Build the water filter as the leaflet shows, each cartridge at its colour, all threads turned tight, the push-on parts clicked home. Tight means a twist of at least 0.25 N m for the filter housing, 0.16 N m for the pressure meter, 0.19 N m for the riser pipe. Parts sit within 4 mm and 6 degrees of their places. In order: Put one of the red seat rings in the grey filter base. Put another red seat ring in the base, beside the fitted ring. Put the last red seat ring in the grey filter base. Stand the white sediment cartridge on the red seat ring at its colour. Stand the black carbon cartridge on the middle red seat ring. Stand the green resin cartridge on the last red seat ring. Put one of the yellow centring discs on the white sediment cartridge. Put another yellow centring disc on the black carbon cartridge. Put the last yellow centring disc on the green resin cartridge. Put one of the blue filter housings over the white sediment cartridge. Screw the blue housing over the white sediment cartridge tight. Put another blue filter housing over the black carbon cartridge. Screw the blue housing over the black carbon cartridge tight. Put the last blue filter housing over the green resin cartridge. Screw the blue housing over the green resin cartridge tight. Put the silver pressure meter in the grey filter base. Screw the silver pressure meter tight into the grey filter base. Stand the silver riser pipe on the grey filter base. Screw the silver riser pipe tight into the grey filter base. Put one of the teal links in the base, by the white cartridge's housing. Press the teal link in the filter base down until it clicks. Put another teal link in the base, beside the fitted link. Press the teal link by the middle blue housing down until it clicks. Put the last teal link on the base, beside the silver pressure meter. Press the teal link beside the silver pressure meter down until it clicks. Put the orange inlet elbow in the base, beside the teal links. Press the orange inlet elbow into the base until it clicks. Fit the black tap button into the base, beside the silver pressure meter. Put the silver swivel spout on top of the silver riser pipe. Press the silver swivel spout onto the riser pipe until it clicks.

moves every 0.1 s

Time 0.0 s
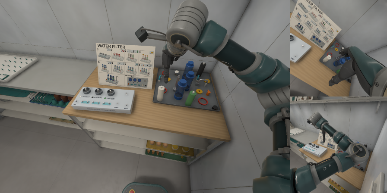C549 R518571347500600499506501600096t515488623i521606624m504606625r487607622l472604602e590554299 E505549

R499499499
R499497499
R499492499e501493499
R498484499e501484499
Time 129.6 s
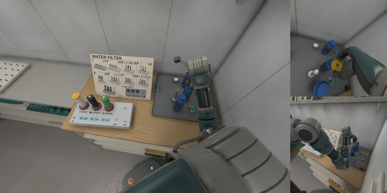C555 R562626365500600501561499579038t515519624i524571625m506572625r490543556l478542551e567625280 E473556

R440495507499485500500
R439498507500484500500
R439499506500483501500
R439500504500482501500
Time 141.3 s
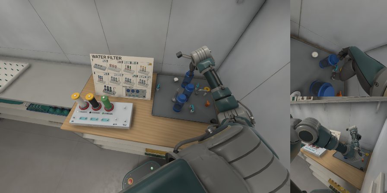C556 R576634391507600497541500591053t515512624i524581625m506581625r490540566l479539560e587605293 E473556

R554510498500506498500
R554514498
R553520497
R551526498
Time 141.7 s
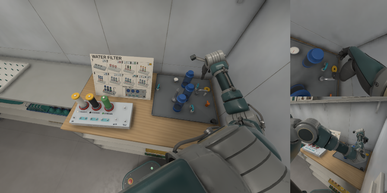C556 R595639391508600496546500589053t515512624i524581625m506581625r490540566l479539560e592603289 E473556

R547531498
R538535498
R528537498
R517533498
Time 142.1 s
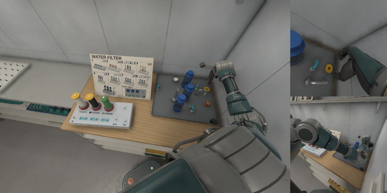C555 R614654391508600496546500589053t515512624i524581625m506581625r490540566l479539560e591603288 E473556

R509528498
R504524498
R501522498
R500519499
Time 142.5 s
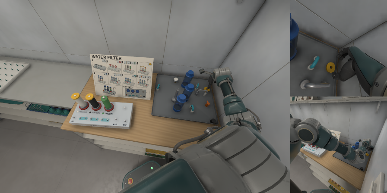C555 R617665391508600496546500589053t515512624i524581625m506581625r490540566l479539560e589606289 E473556

R499517499
R499510498500501500500
R499503498
hold
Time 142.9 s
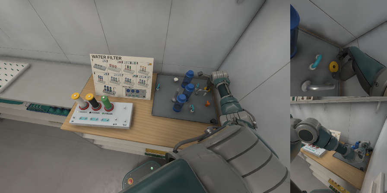C556 R617670391508600496547500588053t515512624i524581625m506581625r490540566l479539560e587607290 E473556

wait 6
R499498499
hold
hold
hold
R500497498
R500492498e501492502
R499488498e501488502
